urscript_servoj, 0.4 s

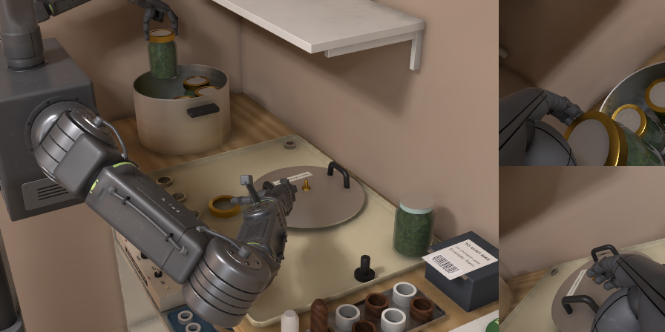R joints 45 65 -78 119 131 0 6, 443 -81 123, -8 94 -34, 100 9 -1, 81, tips 12 -20 98, 17 98 99, 3 99 100, -11 99 97, -24 96 79. L joints 111 90 -96 91 85 -69 5, 478 546 279, -1 4 -100, -100 -8 1, 68, tips 14 -2 105, 20 -82 106, 5 -82 106, -8 -36 47, -18 -35 43. Torso joints 794. Base. Camera -90 -1122 832, 39 78 -49, 89 -46 -3
servoj([0.7881, 1.1292, -1.3651, 2.0734, 2.2845, 0.0046, 0.1072]) # right
rq_move(0) # right
set_thumb([0.012, -0.020, 0.098]) # right
set_index([0.017, 0.098, 0.099]) # right
set_middle([0.003, 0.099, 0.100]) # right
set_ring([-0.011, 0.099, 0.097]) # right
set_little([-0.024, 0.096, 0.079]) # right
servoj([1.9439, 1.5711, -1.6758, 1.5854, 1.4810, -1.2037, 0.0818]) # left
rq_move(41) # left
set_thumb([0.014, -0.002, 0.105]) # left
set_index([0.020, -0.082, 0.106]) # left
set_middle([0.005, -0.082, 0.106]) # left
set_ring([-0.008, -0.036, 0.047]) # left
set_little([-0.018, -0.035, 0.043]) # left
set_torso([0.794])
set_base([0.000, 0.000, 0.0000])

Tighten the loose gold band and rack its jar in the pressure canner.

servoj([0.7798, 1.1299, -1.3563, 2.0734, 2.2833, 0.0018, 0.1062]) # right
set_thumb([0.013, -0.020, 0.098]) # right
set_ring([-0.011, 0.100, 0.096]) # right
servoj([1.8116, 1.6125, -1.7595, 1.6473, 1.3740, -1.0120, 0.2344]) # left
rq_move(89) # left
set_thumb([0.015, -0.041, 0.098]) # left
set_index([0.019, -0.062, 0.107]) # left
set_middle([0.006, -0.062, 0.103]) # left
set_ring([-0.009, -0.036, 0.047]) # left
